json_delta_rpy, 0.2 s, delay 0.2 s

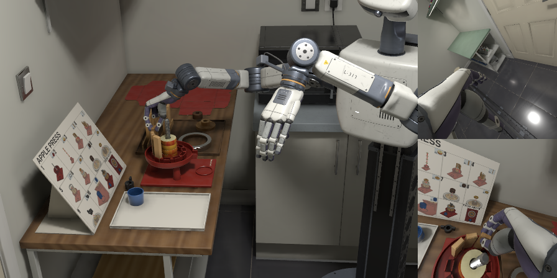R 350 -711 183, 28 2 -96, 21 -98 4, 6, tips 16 36 124, 23 58 125, 8 57 125, -10 42 56, -22 42 51. L 621 -71 417, 0 0 -100, -100 0 0, 96, tips 15 12 123, 21 -106 124, 4 -106 125, -13 -107 122, -28 -104 102. Base. Camera 1675 530 1059, -71 -54 -46, -59 81 -4

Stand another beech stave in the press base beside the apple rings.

{"right": {"grip": 0.00, "thumb": {"thumb_x": -0.7, "thumb_y": -12.0, "thumb_z": 6.0}, "index": {"index_x": 0.9, "index_y": 5.6, "index_z": 2.5}, "middle": {"middle_x": 0.1, "middle_y": 5.5, "middle_z": 3.0}, "ring": {"ring_x": 0.5, "ring_y": 1.5, "ring_z": -0.6}}}
